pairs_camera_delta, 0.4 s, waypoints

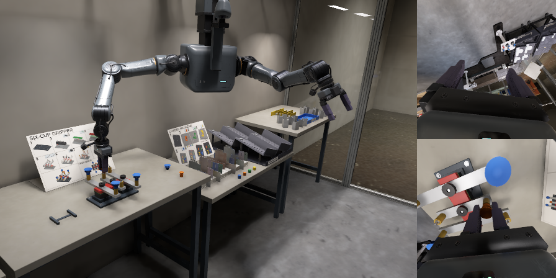R -532 149 1640, -6 94 33, -68 -28 68, 26. L 575 -114 1413, 45 89 1, 85 -44 30, 94. Base. Camera 1658, 5 -95 -31

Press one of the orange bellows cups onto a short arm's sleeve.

R: position x=+1 y=+6 z=+0 rotation rx=+0.3 ry=-0.1 rz=+0.3 grip=-10 | L: position x=+0 y=+0 z=+0 | base forward=+0 left=+0 turn_left=+0.0
